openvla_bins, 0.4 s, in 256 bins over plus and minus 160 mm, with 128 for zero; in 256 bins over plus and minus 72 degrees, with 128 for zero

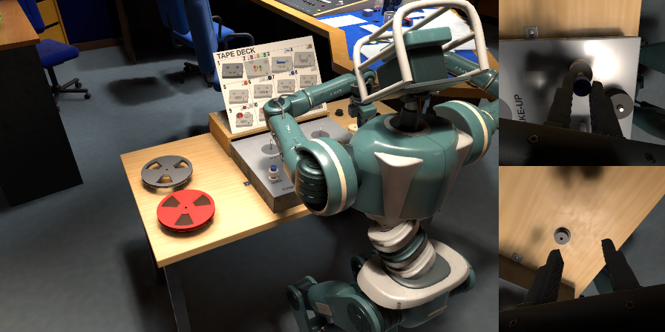R 601 -205 1390, 2 81 59, 94 18 -29, 44. L 389 -116 1325, 17 78 60, 18 57 -80, 19. Base. Camera 838, -2 -81 -59

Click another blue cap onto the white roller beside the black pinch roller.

128 128 128 128 128 128 102 131 132 131 128 128 128 0 128 128 128
